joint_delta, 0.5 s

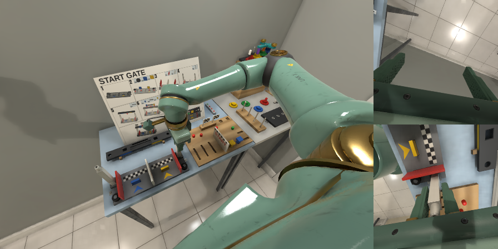R joints 95 48 -98 123 -130 99 -34, 407 -188 97, 0 0 -100, 99 -17 0, 23. L joints 141 58 -128 105 -102 100 -172, 475 338 249, 0 0 -100, 0 100 0, 110. Torso joints 278. Base. Camera 155 -46 531, 54 -39 -74, -58 -81 0

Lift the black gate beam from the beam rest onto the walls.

R559505528514548552476500
